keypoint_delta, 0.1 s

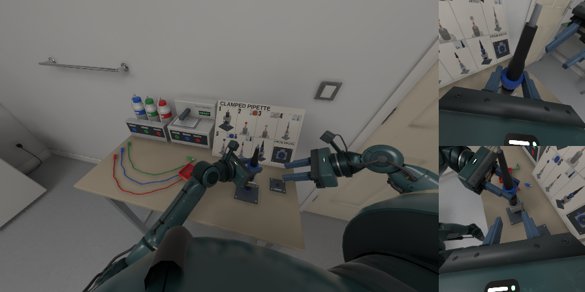R 222 380 293, -70 64 32, 42 -1 91, 42. L 127 414 347, 79 39 47, 51 1 -86, 40. Base. Camera 599, 0 68 74, 100 0 0

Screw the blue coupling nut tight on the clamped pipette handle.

L500506500480499534520501466
